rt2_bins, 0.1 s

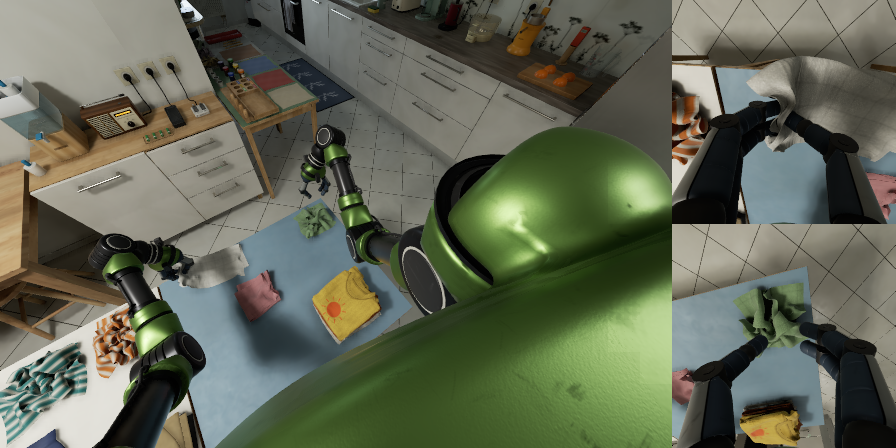R 602 -302 966, 0 0 -100, -13 -99 0, 35, tips 0 -27 146, 12 25 147, -12 25 147. L 630 248 881, 2 11 -99, -5 -99 -11, 0, tips 0 7 143, 12 -8 145, -12 -9 145. Base. Camera 92 -40 1649, 43 -30 -85, -58 -82 0

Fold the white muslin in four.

0 128 128 128 128 128 128 184 128 128 128 128 128 128 128 128 128 127 124 132 132 128 127 255 128 128 128 128 128 128 128 128 128 128 128 128
